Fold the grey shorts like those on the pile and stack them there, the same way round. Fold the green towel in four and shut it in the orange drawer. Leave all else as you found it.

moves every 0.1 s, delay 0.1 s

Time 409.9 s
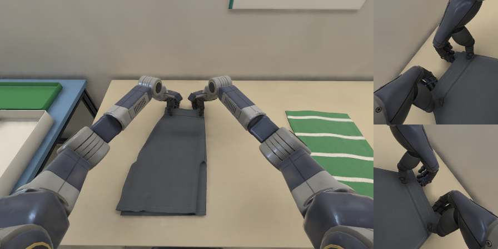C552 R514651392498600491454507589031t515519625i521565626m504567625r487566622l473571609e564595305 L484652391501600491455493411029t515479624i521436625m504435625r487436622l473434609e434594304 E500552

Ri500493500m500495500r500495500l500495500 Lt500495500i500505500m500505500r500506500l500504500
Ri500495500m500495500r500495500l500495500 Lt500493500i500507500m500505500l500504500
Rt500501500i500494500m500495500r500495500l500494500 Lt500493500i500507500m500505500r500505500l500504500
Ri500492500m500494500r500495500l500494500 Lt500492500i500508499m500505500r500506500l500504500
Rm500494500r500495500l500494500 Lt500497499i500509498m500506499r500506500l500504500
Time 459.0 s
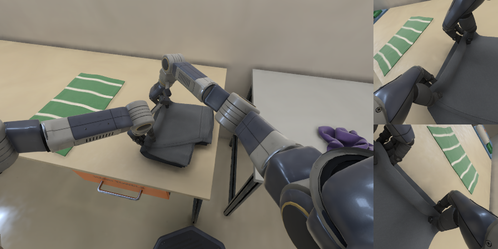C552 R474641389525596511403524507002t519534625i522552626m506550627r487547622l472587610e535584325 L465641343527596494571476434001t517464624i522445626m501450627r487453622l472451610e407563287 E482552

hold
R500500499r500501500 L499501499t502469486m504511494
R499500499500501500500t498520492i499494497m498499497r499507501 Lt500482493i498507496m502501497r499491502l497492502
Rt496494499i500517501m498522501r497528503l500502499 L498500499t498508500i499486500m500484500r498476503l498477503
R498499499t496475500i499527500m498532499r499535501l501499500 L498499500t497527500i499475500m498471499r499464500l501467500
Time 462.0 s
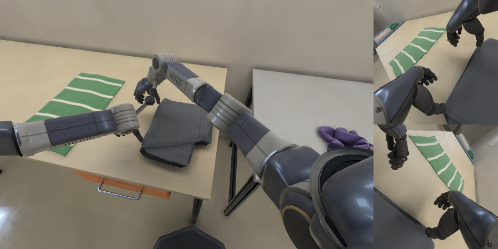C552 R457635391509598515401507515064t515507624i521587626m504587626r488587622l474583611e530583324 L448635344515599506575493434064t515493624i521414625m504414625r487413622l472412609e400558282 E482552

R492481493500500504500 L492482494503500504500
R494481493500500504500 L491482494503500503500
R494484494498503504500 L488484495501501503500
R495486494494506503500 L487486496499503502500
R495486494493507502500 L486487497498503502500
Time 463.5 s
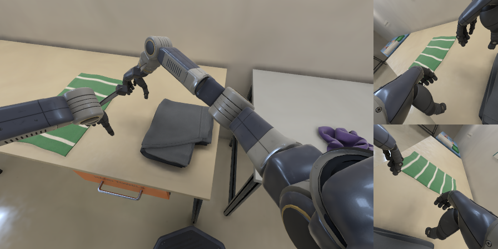C552 R449617383497600494407500536064t515507624i521587626m504587626r488587622l474583611e530580326 L429618341505600505569500428064t515493624i521414625m504414625r487413622l472412609e388543269 E482552

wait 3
R501499498
hold
R502500498
hold
hold
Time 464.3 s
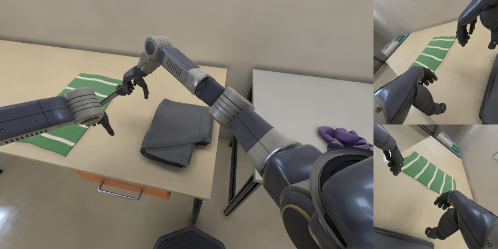C552 R450617383497600494407500536064t515507624i521587626m504587626r488587622l474583611e531580326 L429618341505600505569500428064t515493624i521414625m504414625r487413622l472412609e388543269 E482552

R504500498500502500500t500504500i500496500m500496500r500496500l498504498 L500500502500502500500t500494500i500505500m500504500r500504500l500504500
R508501498500505500500t500505500m500495500r500495500l498497498 L500501504500504501500m500505500r500505500l500505500
R513502498500507499500t500505500i500496500m500495500r500495500 L500503507500507501500t500494500i500505500m500505500r500505500l500505500
R518504498500509499500t500505500i500495500m500495500r500495500 L500504510500510501500t500495500i500505500m500505500r500505500l500504500
R522506498500512499500t500504500i500495500m500495500r500496500 L499505513499512501500t500498500i500502500m500501500r500504500l500503500e501501501
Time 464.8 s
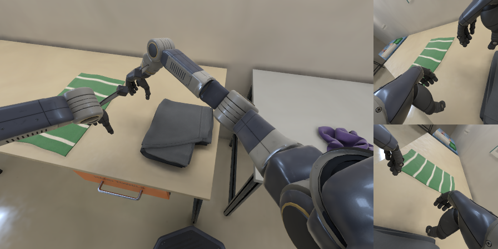C552 R453618383498600494409500542056t515512624i521583626m504582626r488582622l473580610e535583326 L429619343505600504565500424054t515487624i521419625m504418625r487418622l472417609e388544269 E482552

R525507497500514498500t499500500i500499500m500499500 L500506515499513501500t500488499i500507500m500504499
R526506497500514498500t500508499i500496499m500498499e522511496 L500505516499514501500t500497500i500502500m500502500
R526506497501514499500t500502500i500498500m500499500 L500506515499514501500t501488498i500507499m500505499
R526507497501514498500t501507500i500496500m500497500 L499506515499514501500t500505500i500498500m500501500
R525507497500514498500t500498500i500500501m500499500 L499506515500514501500
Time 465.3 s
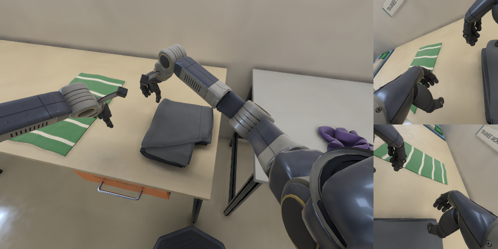C552 R466622382498600496423501564044t515518624i521577625m504578625r488578622l472580609e547591323 L428622351503600500543499410039t515478624i521425625m504423625r487422622l472420609e388545270 E482552

R525506497500514498500i500501500 L499506515500513501500t499507501
R525506497500514498500m500501500 L499506515499513501500
R522506498500513498500 L500505513499512501500m500499500
R519505498500511498500 L500504511500510501500e504504505
R514503498501508499500 L500503508500508501500
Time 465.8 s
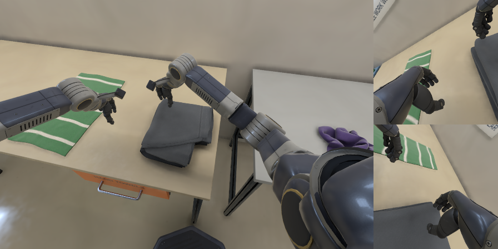C552 R479626381501600496443504582045t515517624i521577625m504577625r488578622l472580609e555597319 L427626360501600497519497402045t515483624i521423625m504423625r487422622l472420609e390550272 E482552

R509502498500505499500 L500501505500505500500
R505500499e503497500 L500500502
R501499499500500500500 L500499499500501500500
R500499499
L500500499
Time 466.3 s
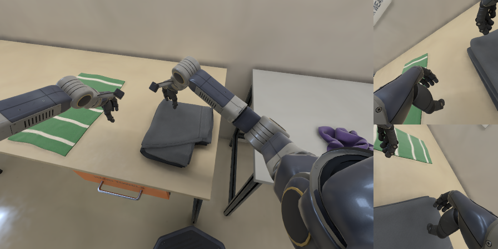C552 R484627381502600496450504587046t515517624i521577625m504577625r488578622l472580609e558598317 L427627363500600497510497401046t515483624i521423625m504423625r487422622l472420609e391550273 E482552

hold
hold
B501503499
B504508496
B507514493
B509520491
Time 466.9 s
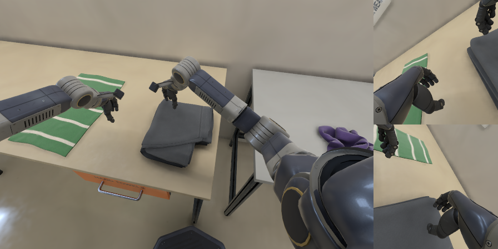C552 R483627381501600496450504587046t515517624i521577625m504577625r488578622l472580609e557599318 L426627363500600497510497401046t515483624i521423625m504423625r487422622l472420609e390551273 E482552

B511525489
B514530487
B517535485
B519540482
B521544480
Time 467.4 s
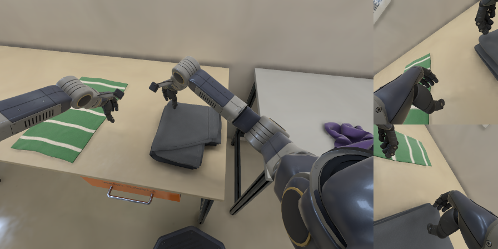C552 R483627381501600496450504587046t515517624i521577625m504577625r488578622l472580609e557598318 L426627363500600497510497401046t515483624i521423625m504423625r487422622l472420609e390551273 E482552

B523548478
B524552477
B526555475
B528558474
B529560473
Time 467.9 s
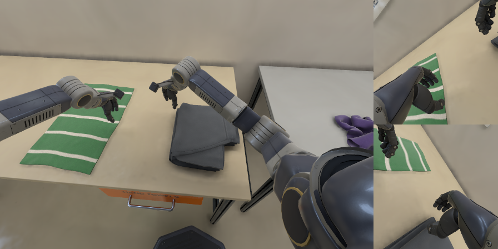C552 R484627381501600496450504587046t515517624i521577625m504577625r488578622l472580609e557598318 L426627363500600497510497401046t515483624i521423625m504423625r487422622l472420609e390551273 E482552

B529562472
B530563472
B531564471
B531564471
B531564471
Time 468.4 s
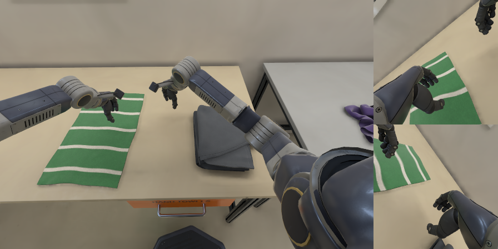C552 R484627381502600496450504587046t515517624i521577625m504577625r488578622l472580609e558598318 L426627363500600497510497401046t515483624i521423625m504423625r487422622l472420609e390551273 E482552

B530563471
B530562472
B529561473
B528559474
B527556475
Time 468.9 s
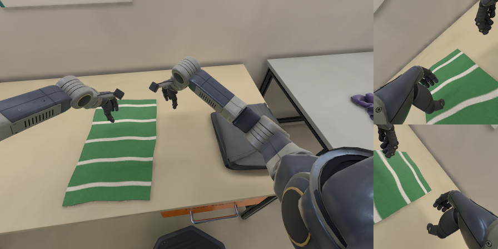C552 R484627381502600496450504587046t515517624i521577625m504577625r488578622l472580609e555598317 L427627363500600497510497401046t515483624i521423625m504423625r487422622l472420609e387551275 E482552

B525552476
L502499499 B523549477
B521545479
B520541482
B517537484
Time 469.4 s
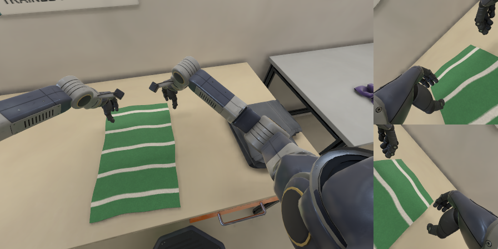C552 R484627381502600496450504587046t515517624i521577625m504577625r488578622l472580609e558598317 L427627363500600497510497401046t515483624i521423625m504423625r487422622l472420609e391550273 E482552

B515532486
B512527488
B510522490
B507516493
B505510496
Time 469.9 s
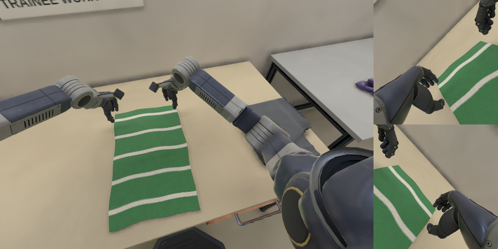C552 R484627381502600496450504587046t515517624i521577625m504577625r488578622l472580609e559598317 L427627363501600497510497401046t515483624i521423625m504423625r487422622l472420609e391550273 E482552

hold
hold
hold
hold
hold
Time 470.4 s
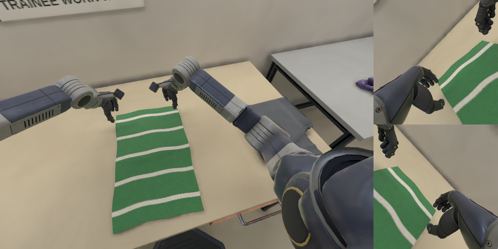C552 R484627381502600496450504587046t515517624i521577625m504577625r488578622l472580609e558599317 L427627363500600497510497401046t515483624i521423625m504423625r487422622l472420609e390550273 E482552

hold
hold
hold
hold
E513500
E538500
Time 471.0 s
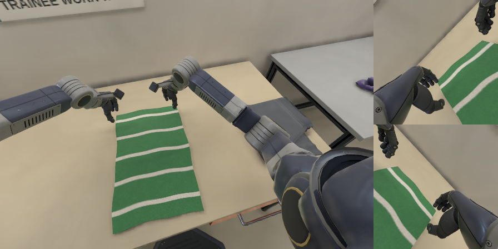C552 R484627381502600496450504587046t515517624i521577625m504577625r488578622l472580609e558598317 L427627363500600497510497401046t515483624i521423625m504423625r487422622l472420609e390550273 E482552

E561500
E568500
E553500
hold
hold
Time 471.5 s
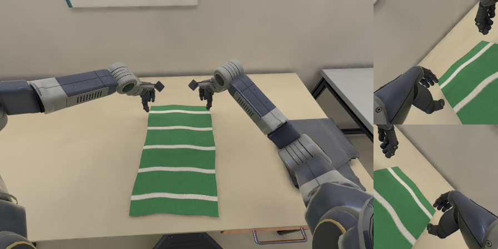C552 R525627380501600496475504597046t515517624i521577625m504577625r488578622l472580609e579598299 L465627378499600497483497401046t515483624i521423625m504423625r487422622l472420609e406550301 E498552

hold
hold
hold
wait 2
B505500500
B513500500
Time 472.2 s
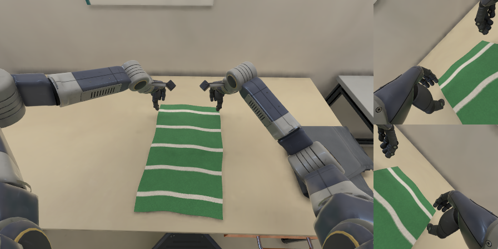C552 R531627379500600496479504598046t515517624i521577625m504577625r488578622l472580609e582598296 L471627379499600497479497402046t515483624i521423625m504423625r487422622l472420609e409550305 E500552

B520500500
B519500500
hold
hold
hold
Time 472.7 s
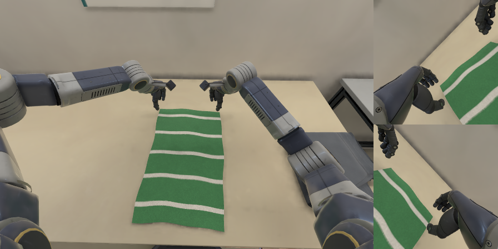C552 R531628378500600495479505598046t515517624i521577625m504577625r488578622l472580609e582598293 L471628379499600496479496402046t515483624i521423625m504423625r487422622l472420609e409550303 E500552

hold
hold
hold
hold
hold
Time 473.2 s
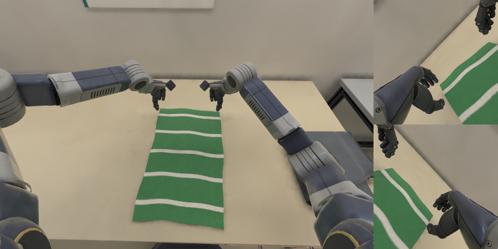C552 R531627379500600496479504598046t515517624i521577625m504577625r488578622l472580609e582598296 L471627380499600497479497402046t515483624i521423625m504423625r487422622l472420609e409551305 E500552

hold
hold
R500501500 L501501500
R500502502500501500500 L501503503
R501504503 L502504505
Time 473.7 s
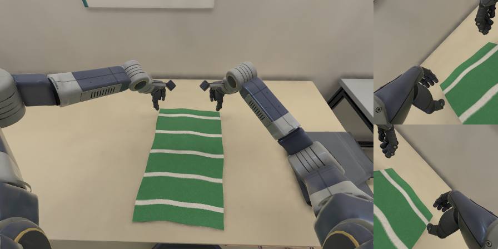C552 R531627379500600496479504598046t515517624i521577625m504577625r488578622l472580609e582599296 L471627380499600497479497402046t515483624i521423625m504423625r487422622l472420609e409551305 E500552

R501505504500502500500 L502505505
R501506504501502500500 L503506507501499500500
R501508506501503500500 L503508510
R501511507501504500500 L504510512500499500500
R501512508501504500500 L504512513501498500500
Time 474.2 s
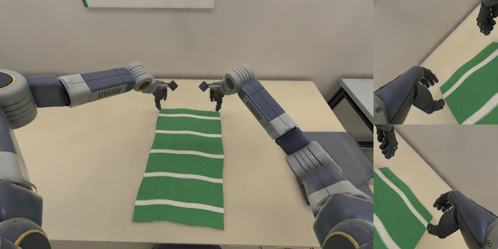C552 R532631382500600496483504599046t515517624i521577625m504577625r488578622l472580609e581599296 L473631384499600497480497402046t515483624i521423625m504423625r487422622l472420609e413554307 E500552

R501514509501504500500 L505514513
R502515509501505500500 L503515512501498500500
R501516508501506500500 L502516511e516512506
R500517507501505500500 L502517510501498500500e516511505
R500518506501503500500 L501518508
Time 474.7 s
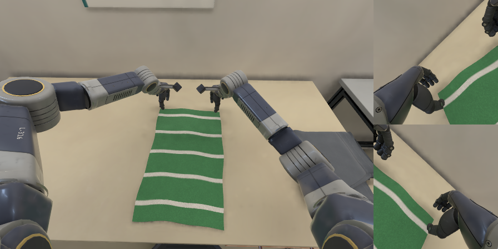C552 R532639388500600498492502600046t515517624i521577625m504577625r488578622l472580609e577600297 L474639392499600498483498402046t515483624i521423625m504423625r487422622l472420609e420561311 E500552

R500518505 L500518506
R500516503 L500516503
R500514501 L500514501
R500512500 L500512499
R500510499 L500510498
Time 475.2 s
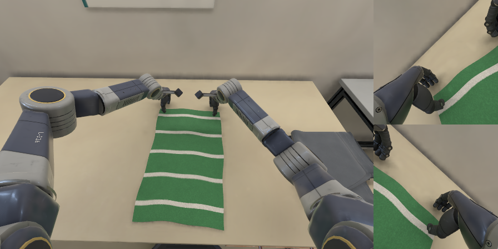C552 R532649390500600498495502600046t515517624i521577625m504577625r488578622l472580609e574601297 L475649395499600498484498401046t515483624i521423625m504423625r487422622l472420609e426568311 E500552

R500506499 L500506499
R500504499 L500504499
hold
Rt500500501
hold
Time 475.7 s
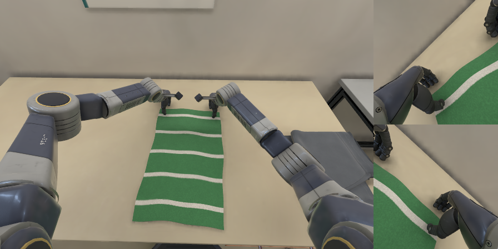C552 R532652391500600499495501600045t515517624i521577625m504577625r488578622l472580609e573602297 L475652396499600498484498401046t515484624i521423625m504423625r487422622l472420609e427570312 E500552

hold
R501502497t500504500i500496500m500496500r500496500l500494500 L500501497t500496500i500504500m500504500r500504500l500504500
R501502496499500500500t500505500i500495500m500495500r500495500 L500501496t500495500i500505500r500505500l500505500
R501502496t500505500i500495500m500495500r500495500l500494500 L499501496499500500500i500505500m500504500r500505500l500505500
R501502496t500504500i500495500m500495500r500495500l500494500 L499501496t501496500i500505500m500504500r500505500l500505500
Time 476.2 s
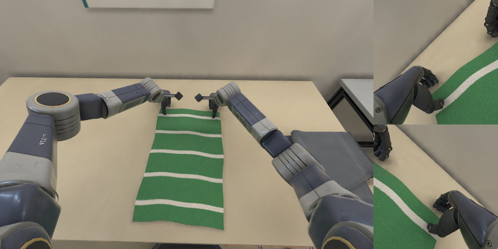C552 R532652390500600498495502600040t515519625i521574625m504574625r488575622l472575609e573602297 L475652395499600498484498401041t514482624i521426625m504425625r487425622l472423609e426570312 E500552

R501502496t500505500i500495500m500495500r500495500l500494500 L499501497t501497500i500505500m500504500r500505500l500505500
R501502496i500495500m500495500r500495500l501494500 L499501496t501497500i500505500m500504500r500505500l501505500
Rt500505500i500495500m500495500r500495500l501495500 L499501496t500497500i500505500m500504500r500505500l501505500
R500502497499500499500t500505500i500495500m500495500r500495500l500495500 L500501496t500497500i500505500m500504500r500505500l500505500
R500502496t500505500i500495500m500495500r500495500l500496500 L500501497499500500500i500505500m500504500r500505500l500505500
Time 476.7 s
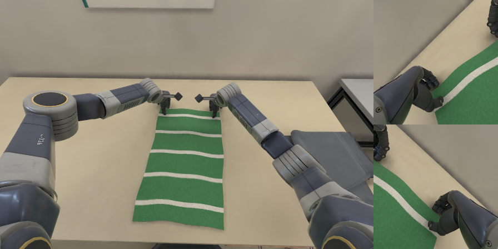C552 R532652389500600497495503600028t515524625i521567625m504567625r488568622l473566609e574603296 L474652393500600497484497401029t515476624i521433625m504431625r487433622l473431609e425570311 E500552

R501502496t500506500i500495500m500495500r500495500l500496500 L499501497t500497500i500505500m500504500r500506500l500505500
R501502496499500500500t500506500i500495500m500495500r500495500l500496500 L499501496t500497501i500505500m500504500r500506500l500505500
R501502496t500506500i500495500m500495500r500495500l500496500 L499501496499500500500i500505500m500504500r500506500l500505500
R500502497499500500500t500506500i500494500m500495500r500495500l500496500 L499501496t500497500i500505500m500504500r500506500l500505500e502498502
R501502497498500500500t500507500i500494500m500495500r500495500l500496500 L499502496498500501500t500496500i500505500m500504500r500506500l500505500
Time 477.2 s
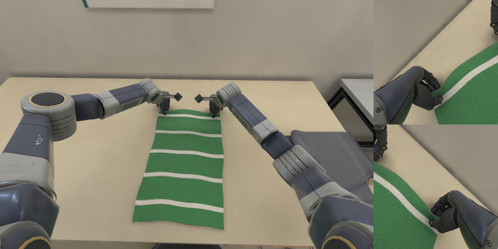C552 R532652388500600496495504600013t515531625i521559626m504559625r488560622l472560609e574603296 L474652392500600496484496401017t515471624i521441626m504438625r487441622l472439609e424570311 E500552

R501502497498500500500t500507500i500494500m500495500r500494500l500496500 L500502496t500496500i500506500m500504500r500506500l500505500
R501503497498500500500t500508499i500494499m500495499r500494500l500496500 L500501497498501501500t500496500i500506499m500504500r500506500l500506500
R500503498t500509499i500493499m500494500r500494500l500495500e501497503 Lt500496500i500507499m500504500r500506500l500506500
Rt500504499i500493498m500495500r500494500l500495500 L500502499499500500500t500496500i500506499m500505500l501506500
Rm500494499l501496500 Lt500495500i500506498m500505500
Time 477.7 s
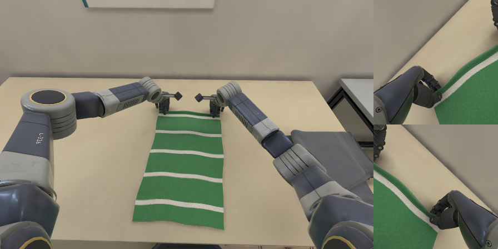C552 R532651387500600493495507600002t515536626i521553626m504552626r488551622l472553609e574602297 L474652391499600493484493402006t515466624i521447626m504444625r487451622l472447610e425568312 E500552

Rt501517495i499491497m500496498 Lt500499500m500505500
Rt503529489i498486494m500494496 Li499503499m500505500
Rt504538482i497481491m501492494l500499500 Li499501500m500505500
Rm501491494 Lt501490498i499504499m500501499
Rt504536483m501491495 Lt502477493i499511496m500504497
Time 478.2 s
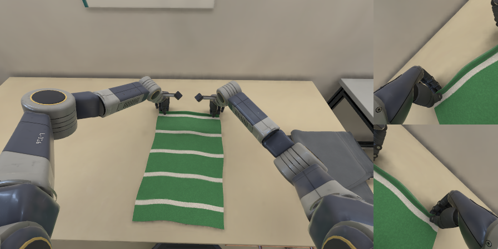C552 R532651387500600493495507600000t515538625i522552626m504550626r488547622l473549609e574602297 L474652392499600493484493402002t515467625i521449626m504451626r487453622l473451609e425568312 E500552

L499502498t504467486i498517492m501507495
Lt504466484i498518491m501509495
hold
R501501499 L499500498
R501497498 L499497498i498520491
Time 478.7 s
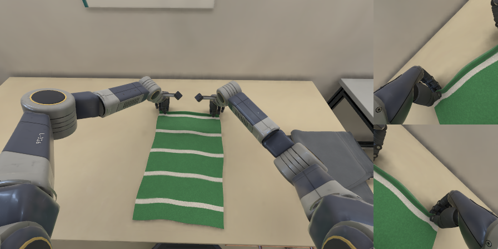C552 R532651387500600493495507600000t516539625i523552626m504551626r488547622l472549609e574602297 L474652391499600493484493402000t514463624i521448626m504450625r487453622l473451609e425568312 E500552

R500491496 L499491497501500500500t505468485
R500485494501500500500 L499484494
R500480491502500500500 L498479491501500500500
R500477489502500500500 L499476489501500500500
R500476488 L499476488501500500500e488482496
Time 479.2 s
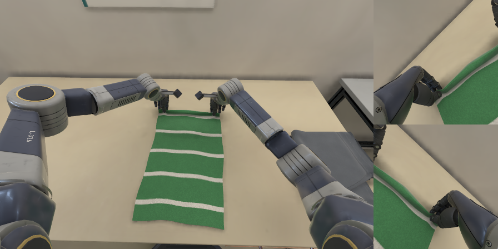C552 R532647385500600493495507600000t516539625i523552626m504551626r488547622l472549609e576602295 L474647389499600493484493402000t515463624i522449626m504450625r487453622l473451609e421564310 E500552

R499477488501500500500 L499477487502500500500e487481495
R499478487502500500500 L499478486502500500500e489484496
R499478485502500500500 L498478485502500499500e487486495
R499479483502500500500 L498478483502500499500e487486493
R499480482502500500500 L499480481502500500500e487486492
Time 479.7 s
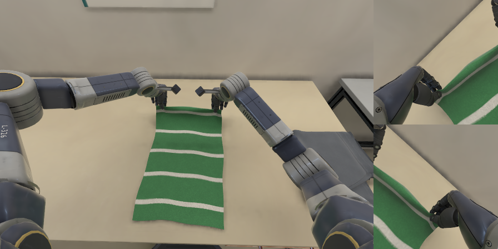C552 R532633378500600497495503600000t516539625i523553626m504551626r488547622l472549609e580603293 L473633382500600498484498401000t515463624i523448626m504450625r487453622l473451609e413554307 E500552

R499482481502500500500 L499481481502500500500e488487492
R499483480502500500500 L498483480502500500500e489487492
R498484478502500500500 L498485478502500500500e488489491
R498486477502500500500 L498486477502500499500e489490491
R498488478502500500500 L498488478
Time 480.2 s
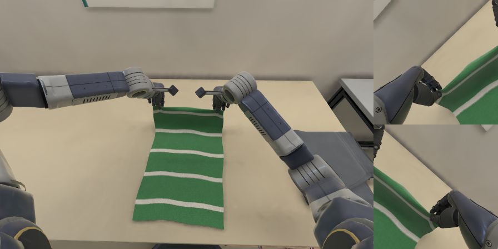C552 R531623367500600502495498600000t516539625i523553626m504551626r488547622l472549609e583605289 L472623372500600502484502401000t515463624i523448626m504450625r487453622l473451609e406547302 E500552

R499491480502500500500 L499491480501500500500
R499494484 L499493484501500500500
R500496489 L499496488
R500497493500500500500 L499498493501500500500
hold
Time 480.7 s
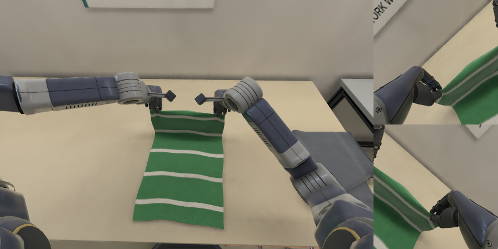C552 R530619359500600505495495600000t516539625i523553626m504551626r488547622l472549609e584608285 L472619363501600505485505401000t515462624i523448626m504450625r487453622l473451609e401543298 E500552

hold
R500500499
hold
hold
R499500499
hold
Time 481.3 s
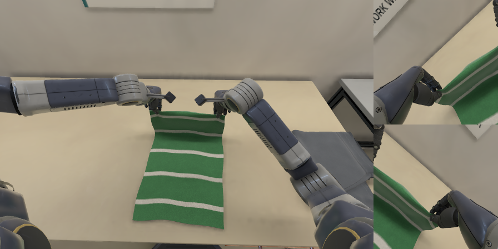C552 R530619358500600505495495600000t516539625i523553626m504551626r488547622l472549609e584608285 L472619362501600506485506401000t515462624i523448626m504450625r487453622l473451609e400543298 E500552

hold
hold
hold
B498500500
B490501500
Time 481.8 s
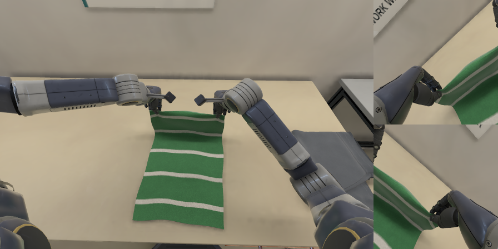C552 R530619358500600505495495600000t516539625i523553626m504551626r488547622l472549609e584608285 L472619362501600506485506401000t515462624i523448626m504450625r487453622l473451609e400543298 E500552

B476502500
R500497496 B462503500
B452504500
B445505500
B443505500
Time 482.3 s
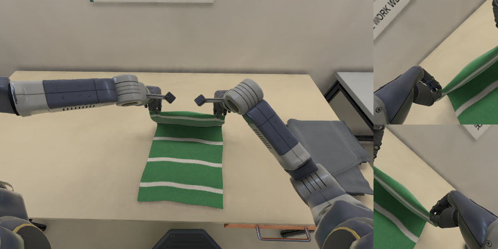C552 R530619357500600505495495600000t516539625i523553626m504551626r488547622l472549609e584608288 L472618361501600506485506401000t515462624i523448626m504450625r487453622l473451609e400543300 E500552

B446504500
B453504500
B463503500
B477502500
B491501500
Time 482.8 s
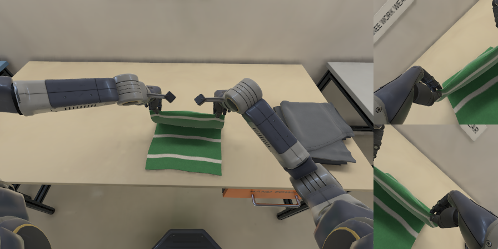C552 R530619359500600505495495600000t516539625i523553626m504551626r488547622l472549609e584608288 L472619363501600506485506401000t515462624i523448626m504450625r487453622l473451609e401544301 E500552

hold
hold
hold
hold
hold
